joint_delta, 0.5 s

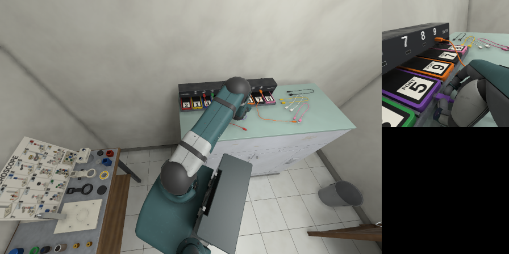R joints 104 62 91 -31 55, -70 -690 16, 37 -59 -72, -82 -58 6, 1, tips 18 35 107, 18 58 108, 7 45 63. Torso joints 863. Base. Head -66 55. Camera -31 107 784, 23 -52 -82, -91 -41 0

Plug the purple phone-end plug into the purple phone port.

R497503491505501499t502519487i505481488m500500500
